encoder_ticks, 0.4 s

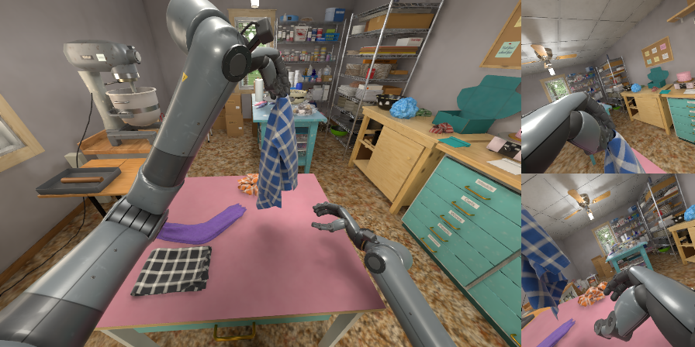R joints -12 29 -3 126 56 -33 42, 549 -195 265, 36 85 -38, 93 -31 19, 45, tips 17 16 124, 26 77 125, 6 78 125, -15 77 121. L joints 72 21 -18 106 41 -87 47, 594 -54 650, 27 -51 -82, -85 28 -45, 0, tips 16 -47 120, 24 -57 124, 6 -58 123, -13 -55 121. Torso joints 640. Base. Head 0 34. Camera 139 0 729, 82 0 -57, 0 -100 0
1913,2373,2017,3477,2683,1678,2523,45,17,16,124,26,77,125,6,78,125,-15,77,121,2867,2283,1848,3249,2519,1056,2587,0,16,-47,120,24,-57,124,6,-58,123,-13,-55,121,640,0,0,2048,2047,2440

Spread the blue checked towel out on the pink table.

1906,2197,1968,3466,2510,1683,2646,45,17,17,124,26,77,125,6,77,125,-15,77,121,2896,2250,1809,3222,2486,1069,2619,0,21,-68,108,24,-41,117,6,-51,120,-13,-55,121,640,0,0,2048,2047,2441
